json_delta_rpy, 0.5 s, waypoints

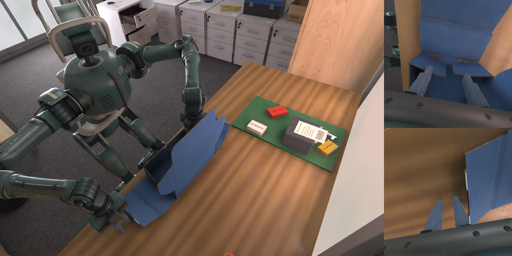R 481 -392 852, 26 4 -96, 11 99 7, 20. L 518 21 904, 2 -1 -100, 99 -17 2, 60. Base. Camera 840 -462 1587, -39 55 -74, 85 52 -6

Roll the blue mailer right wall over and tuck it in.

{"right": {"position": {"x": 2.5, "y": 11.6, "z": -3.6}, "rotation": {"roll": 1.5, "pitch": -0.7, "yaw": 0.0}, "grip": 0.23}, "left": {"position": {"x": 1.1, "y": -0.8, "z": -8.0}, "rotation": {"roll": -0.1, "pitch": 0.2, "yaw": 0.0}}, "base": {"forward": 0.2, "left": 0.0, "turn_left": 0.0}}
